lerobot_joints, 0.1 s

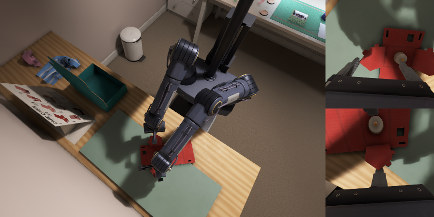R joints -43 54 -41 94 18 47 -38, 492 -89 85, 0 0 -100, 64 -77 0, 0. L joints -31 74 -41 49 23 67 -44, 639 36 85, 4 -4 -100, -77 -64 0, 110. Torso joints 522. Base. Camera 702 74 1025, -35 -20 -91, -55 84 3
{"right_j1.pos": -42.7, "right_j2.pos": 54.1, "right_j3.pos": -40.9, "right_j4.pos": 93.7, "right_j5.pos": 17.6, "right_j6.pos": 46.5, "right_j7.pos": -38.5, "right_grip.pos": 0, "left_j1.pos": -30.9, "left_j2.pos": 73.6, "left_j3.pos": -40.8, "left_j4.pos": 49.4, "left_j5.pos": 23.0, "left_j6.pos": 66.9, "left_j7.pos": -44.5, "left_grip.pos": 100, "t1.pos": 522.3, "forward.pos": 0.0, "left.pos": 0.0, "turn_left.pos": 0.0}

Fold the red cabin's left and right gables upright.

{"right_j1.pos": -42.9, "right_j2.pos": 54.9, "right_j3.pos": -40.9, "right_j4.pos": 89.8, "right_j5.pos": 17.4, "right_j6.pos": 49.8, "right_j7.pos": -37.0, "right_grip.pos": 0, "left_j1.pos": -34.2, "left_j2.pos": 71.6, "left_j3.pos": -41.4, "left_j4.pos": 54.3, "left_j5.pos": 22.5, "left_j6.pos": 63.6, "left_j7.pos": -43.8, "left_grip.pos": 100, "t1.pos": 522.3, "forward.pos": 0.1, "left.pos": -0.1, "turn_left.pos": 0.0}
